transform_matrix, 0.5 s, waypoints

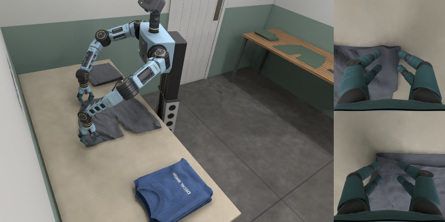R 502 -104 35, -1 0 -100, -98 -20 1, 36, tips 19 -26 131, 19 26 131, -19 26 131, -19 -25 131. L 514 300 36, 0 0 -100, 97 22 0, 35, tips 19 26 131, 19 -26 131, -19 -26 131, -19 26 131. Base. Camera 504 1350 1148, -32 -70 -64, -94 33 12
right matrix: 0.198 -0.980 -0.005 0.502 -0.980 -0.198 -0.002 -0.104 0.001 0.006 -1.000 0.035; gripper: 0.036; thumb: 0.019 -0.026 0.131; index: 0.019 0.026 0.131; middle: -0.019 0.026 0.131; ring: -0.019 -0.025 0.131
left matrix: -0.223 0.975 -0.003 0.514 0.975 0.223 0.003 0.300 0.004 -0.002 -1.000 0.036; gripper: 0.035; thumb: 0.019 0.026 0.131; index: 0.019 -0.026 0.131; middle: -0.019 -0.026 0.131; ring: -0.019 0.026 0.131
base: 0.000 0.000 0.000

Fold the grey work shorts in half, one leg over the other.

right matrix: 0.198 -0.980 -0.004 0.501 -0.980 -0.198 -0.003 -0.104 0.002 0.004 -1.000 0.013; thumb: 0.019 -0.027 0.132; ring: -0.019 -0.026 0.132
left matrix: -0.229 0.974 -0.006 0.514 0.974 0.228 -0.001 0.300 0.000 -0.006 -1.000 0.014; gripper: 0.036
